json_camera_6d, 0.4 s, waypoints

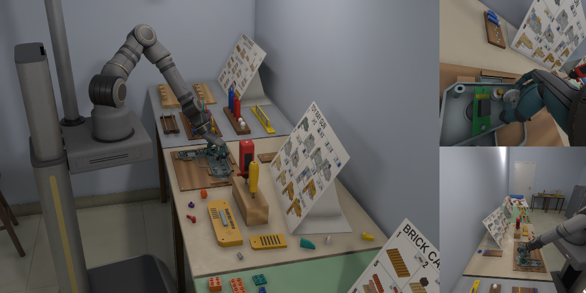R -8 44 1811, 0 87 49, 84 27 -48, 19, tips 14 17 91, 15 59 92, 5 38 53. Base. Camera 901, -1 -89 -46
{"arm": {"position": [-0.008, 0.044, 1.811], "rotation": [0.547, -0.415, 0.727, 0.837, 0.267, -0.478], "gripper": 0.019, "thumb": [0.014, 0.017, 0.091], "index": [0.015, 0.059, 0.092], "middle": [0.005, 0.038, 0.053]}, "base": [0.000, 0.000, 0.000]}

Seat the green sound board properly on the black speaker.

{"arm": {"position": [-0.008, 0.038, 1.809], "rotation": [0.547, -0.414, 0.727, 0.837, 0.267, -0.478], "gripper": 0.022, "thumb": [0.014, 0.015, 0.091], "index": [0.014, 0.063, 0.092], "middle": [0.005, 0.036, 0.060]}, "base": [0.000, 0.000, 0.000]}
